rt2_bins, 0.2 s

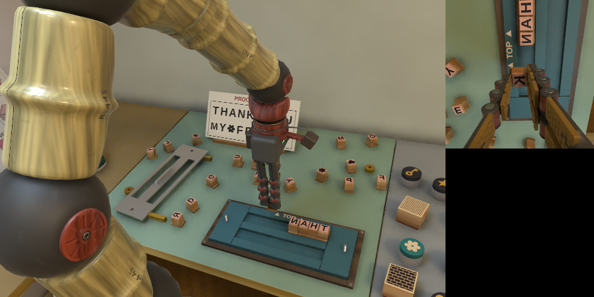R 386 -182 94, 1 1 -100, -95 31 -1, 21. Base. Camera -248 -199 675, 81 14 -57, 10 -99 -11

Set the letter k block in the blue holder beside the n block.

0 117 119 115 128 129 127 219 128 128 128
